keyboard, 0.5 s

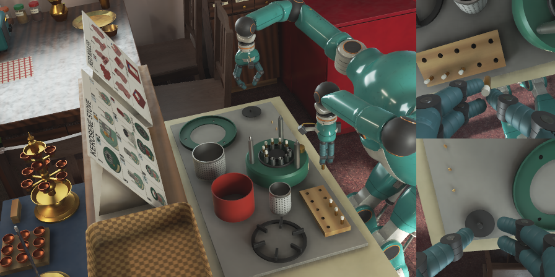R 44 1045 1730, -1 100 1, -98 0 -19, 25, tips 0 -22 146, 12 20 147, -12 20 147. L 251 1059 1264, 0 100 0, 7 0 100, 0, tips 0 9 145, 12 -10 148, -12 -6 145. Base. Camera 1245, -6 60 80, 99 11 0

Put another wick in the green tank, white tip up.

L> a57 r56 w101 e11
